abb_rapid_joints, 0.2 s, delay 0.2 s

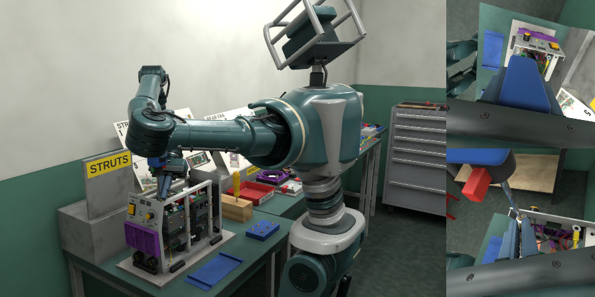R joints 73 -15 -81 59 -73 58 -54, 369 296 1053, -33 69 -64, 90 44 0, 5. L joints 114 71 -90 118 -72 106 -40, 359 313 1194, 1 0 -100, 100 2 1, 42. Torso joints 488. Base. Camera -421 1026 1480, 59 -77 -26, -80 -60 -2
T_ROB_R: MoveAbsJ [72.7,-15.5,-80.9,58.9,-73.3,58.4,-53.7], vmax, fine, tool0;
T_ROB_R: g_MoveTo 5.3;
T_ROB_L: MoveAbsJ [114.4,71.5,-90.4,117.8,-72.3,106.1,-39.8], vmax, fine, tool0;
T_ROB_L: g_MoveTo 41.9;
Set_torso [488.0];
Set_base [0.0,0.0,0.0];

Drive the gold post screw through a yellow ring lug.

T_ROB_R: MoveAbsJ [72.8,-15.8,-80.8,58.2,-73.1,58.8,-53.9], vmax, fine, tool0;
T_ROB_R: g_MoveTo 6.3;
T_ROB_L: MoveAbsJ [113.4,71.8,-91.1,118.1,-73.1,105.0,-40.2], vmax, fine, tool0;
T_ROB_L: g_MoveTo 31.8;
Set_torso [487.1];
Set_base [0.0,-0.1,0.0];
